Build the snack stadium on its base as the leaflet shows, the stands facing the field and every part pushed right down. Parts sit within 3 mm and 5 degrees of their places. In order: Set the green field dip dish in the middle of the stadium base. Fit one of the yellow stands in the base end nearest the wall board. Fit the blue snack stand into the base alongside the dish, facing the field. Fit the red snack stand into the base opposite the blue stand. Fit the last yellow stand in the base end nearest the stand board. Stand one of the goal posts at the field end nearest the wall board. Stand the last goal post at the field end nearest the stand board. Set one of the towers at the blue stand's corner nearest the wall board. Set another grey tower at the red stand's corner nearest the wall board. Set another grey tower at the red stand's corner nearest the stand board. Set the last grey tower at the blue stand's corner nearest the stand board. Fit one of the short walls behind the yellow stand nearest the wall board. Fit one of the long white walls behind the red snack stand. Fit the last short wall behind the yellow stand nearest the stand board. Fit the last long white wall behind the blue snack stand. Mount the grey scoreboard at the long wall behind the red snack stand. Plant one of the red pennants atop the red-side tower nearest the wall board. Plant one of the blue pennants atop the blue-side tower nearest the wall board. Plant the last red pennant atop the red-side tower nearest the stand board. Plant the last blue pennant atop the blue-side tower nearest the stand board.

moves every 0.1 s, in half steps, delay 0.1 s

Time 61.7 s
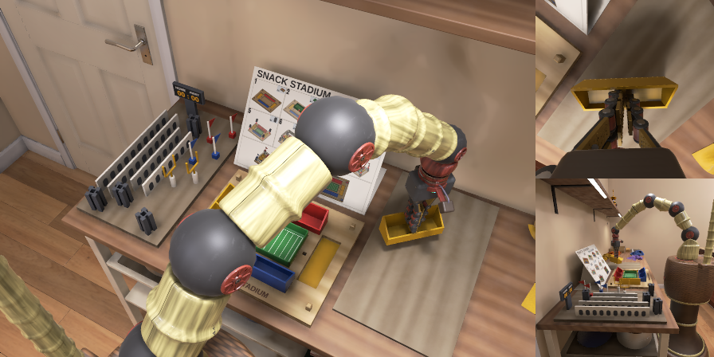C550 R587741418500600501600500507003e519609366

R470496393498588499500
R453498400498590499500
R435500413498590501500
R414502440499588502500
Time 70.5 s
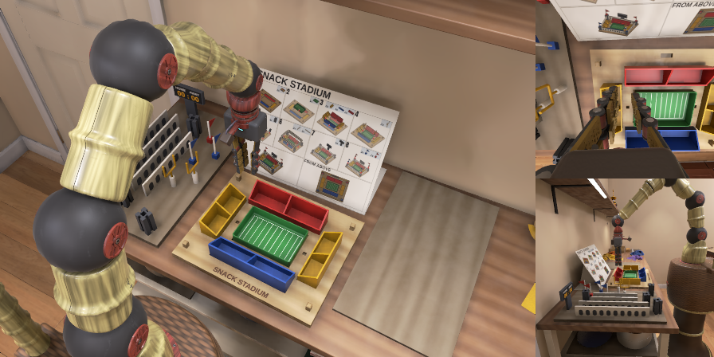C550 R482726460500600500589500454022e451590384

B499558500
B499555500
B498549500
B499543500
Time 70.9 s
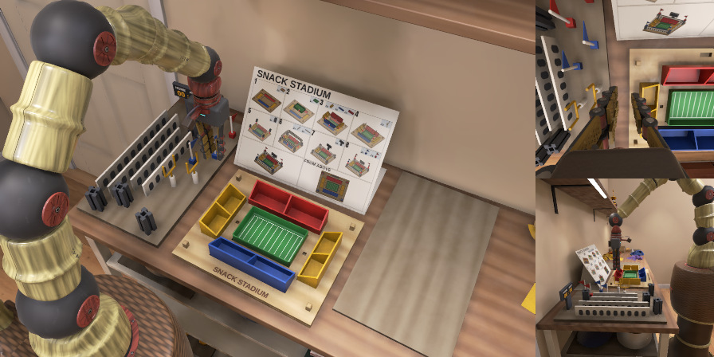C550 R457726474500600499589500454022e425590399

B499535500
B499525499
B499515500
hold
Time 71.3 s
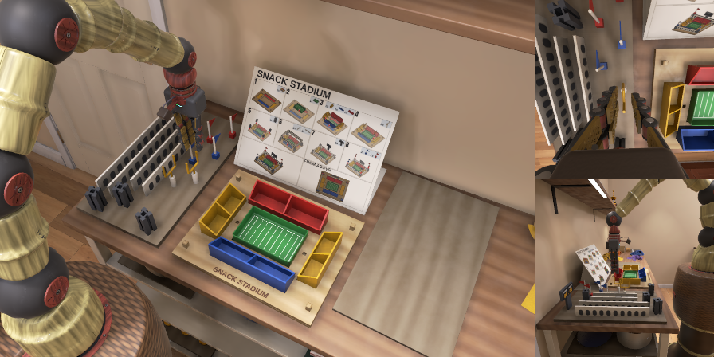C550 R446726481500600499589500454022e415590404

hold
hold
hold
hold
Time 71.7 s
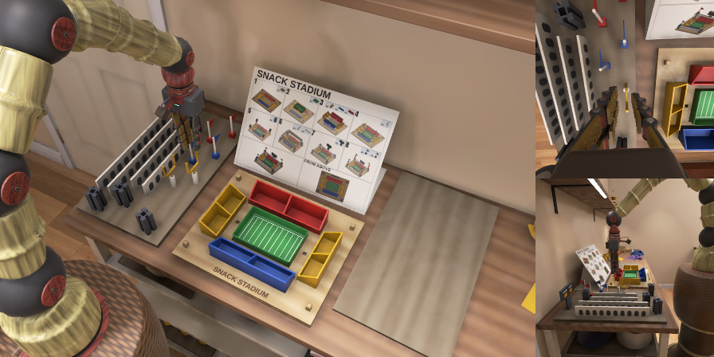C550 R446726480500600500589500454022e414590404

R501500498
R506508495
R506524495
R506538495
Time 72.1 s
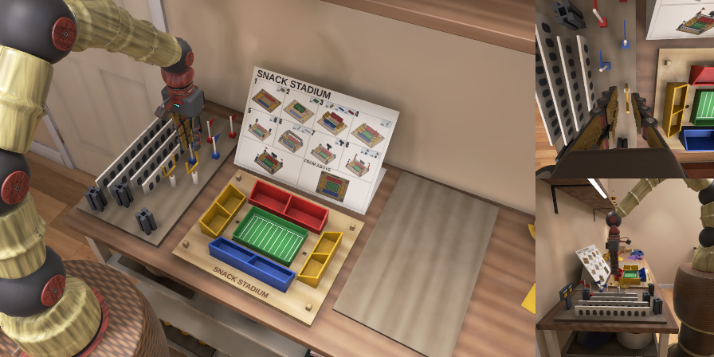C550 R446727481500600500589500454022e415591406

R503550497
R502556499
R501554498
R501544496
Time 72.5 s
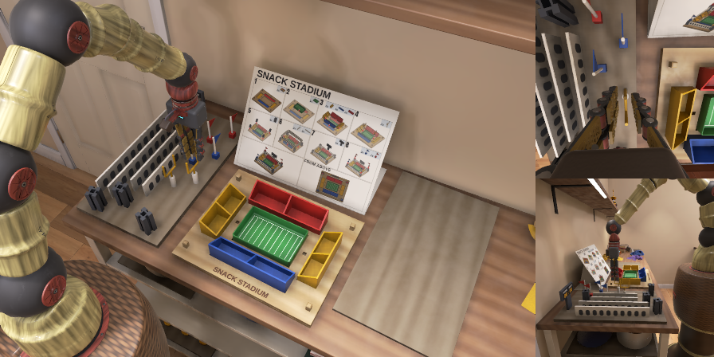C550 R446738481500600499589500454022e417595410

R499528496
R499512496
R501502496
hold
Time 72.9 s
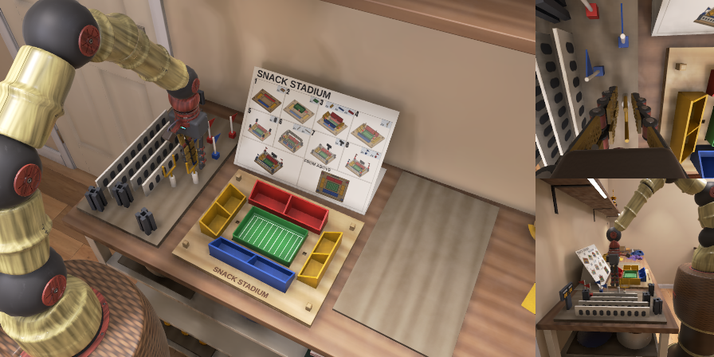C550 R446745481500600499589500454022e419599413

hold
R501496498500502500478
hold
hold
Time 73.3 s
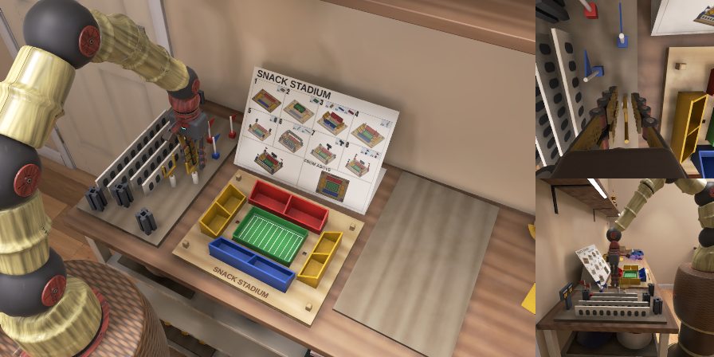C550 R446745481500600499588500453022e419599414

hold
hold
hold
hold
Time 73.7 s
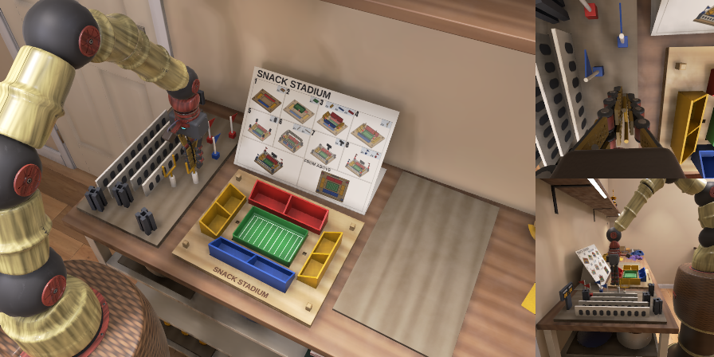C550 R446745481500600499588500453005e419599414

hold
hold
hold
R499486496
R499474496
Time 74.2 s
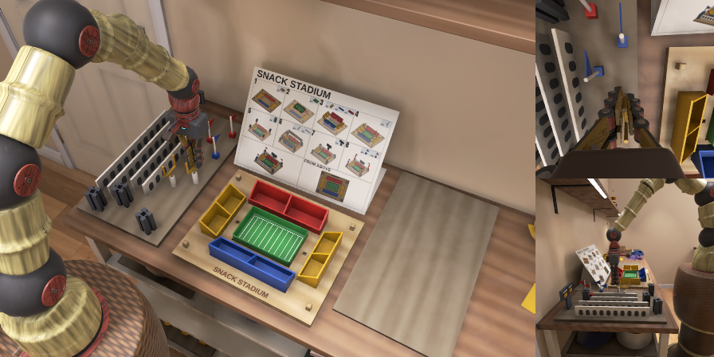C550 R446745481500600499588500453004e419599414

R503462497
R507454496
R521450492
R536448486
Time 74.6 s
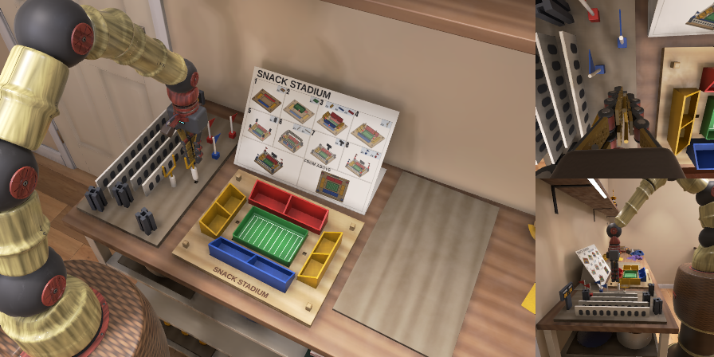C550 R447737480500600500588500453004e418594409

R556448475
R570452463500502500500
R577458446
R579466434499502498500
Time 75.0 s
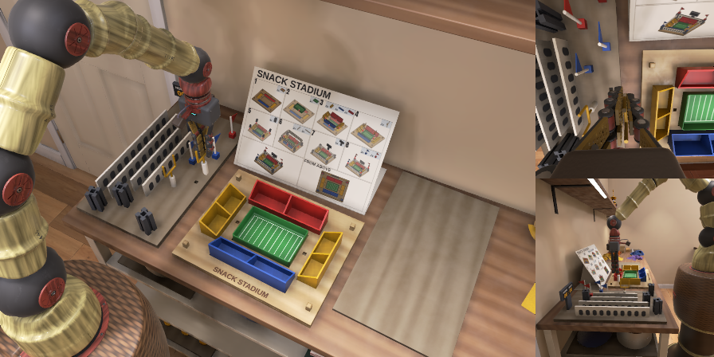C550 R458728475499600500588500452004e420591403

R570478423499502498500
R559490416
R545506414498502499500
R533518420
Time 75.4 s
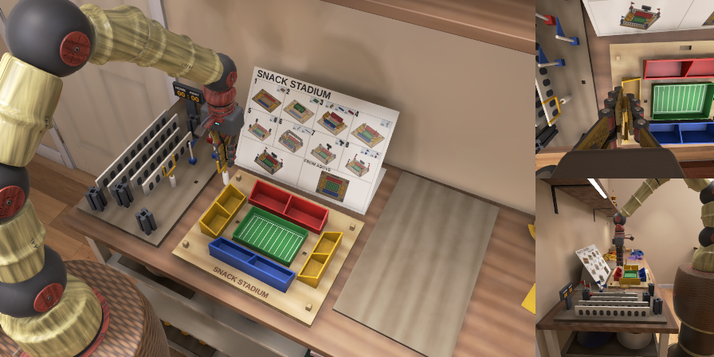C550 R474724457500600501587500451004e425587391

R522532436499502498500
R512542454
R504552472
R500552485498500499500
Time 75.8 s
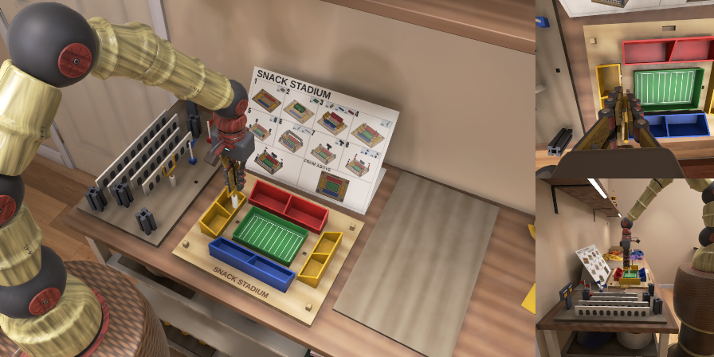C550 R478731445500600500587500450004e428589390

R498540493
R499520498
R499506498
hold
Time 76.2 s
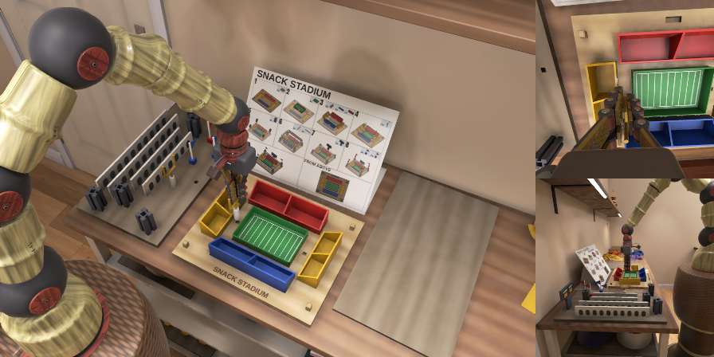C550 R478739444500600499587499450004e430591393

hold
hold
hold
R498498499
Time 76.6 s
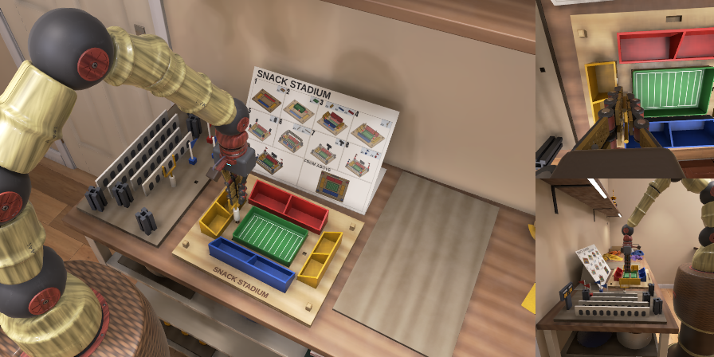C550 R478739444500600499587499450004e430591393

hold
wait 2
R499498498
R501502496
R501504496
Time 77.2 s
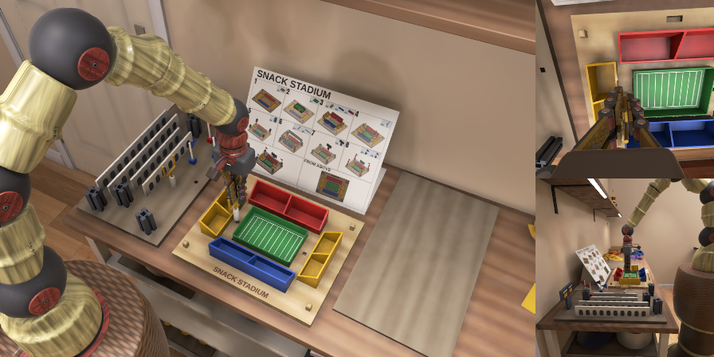C550 R478740444500600499587499450004e431592393

R501506498
R500506500
R499506498
R499504498
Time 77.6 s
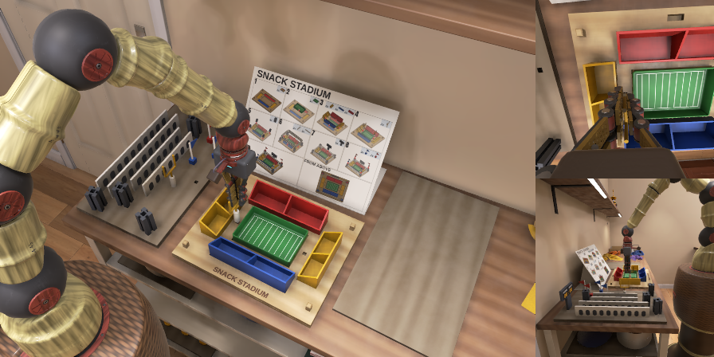C550 R478742444500600499587499450004e431593394

R499506498
R501506498
R501506498500502500500
R499506498
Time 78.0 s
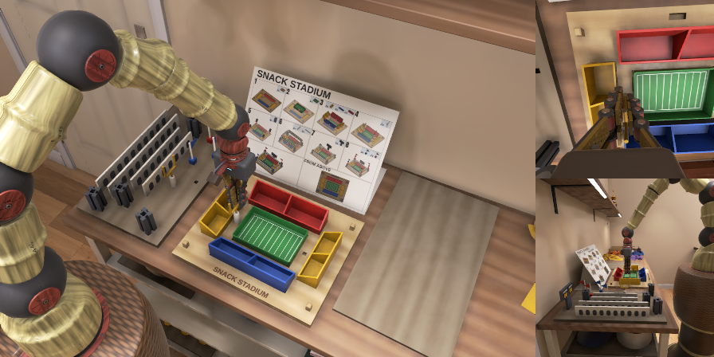C550 R478743444500600499587499450004e432593394

R499506498
R499508498
hold
R501498498
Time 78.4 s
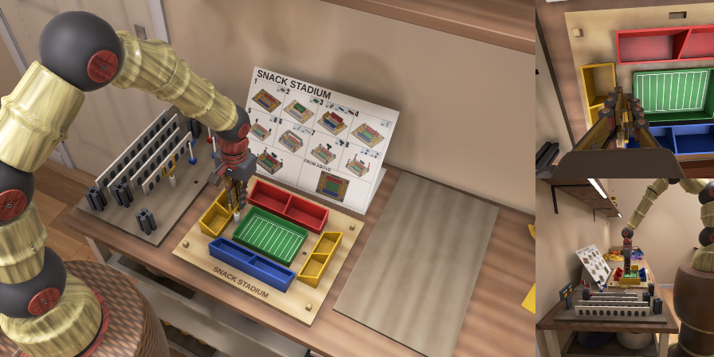C550 R478744444500600499586499449004e433594395

R499498498
hold
hold
hold
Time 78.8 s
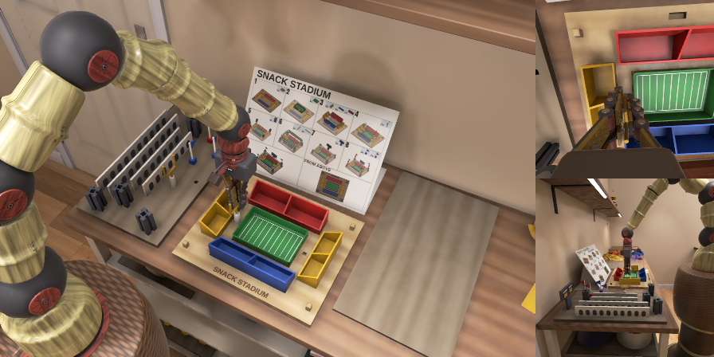C550 R478744444500600499586499449004e432594395

hold
R499498498500500500511
hold
hold
hold
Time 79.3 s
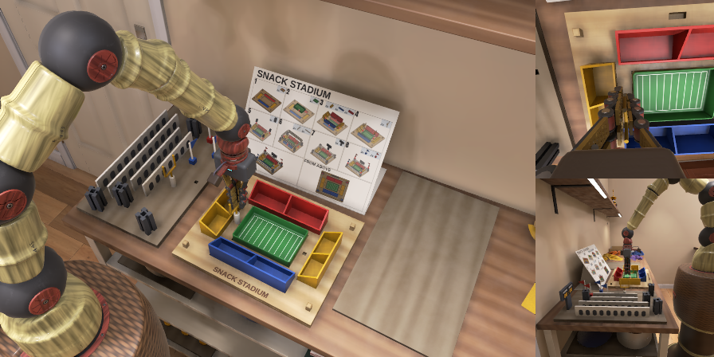C550 R478744444500600499586499449008e432594395

R498496499
R498496499
R499492498
R499474498
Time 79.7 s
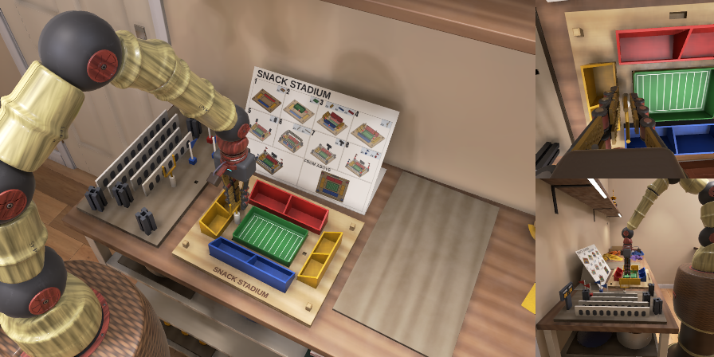C550 R478744444500600499586499449017e432594394

R499450498
R499430498
R499422498
R496428501
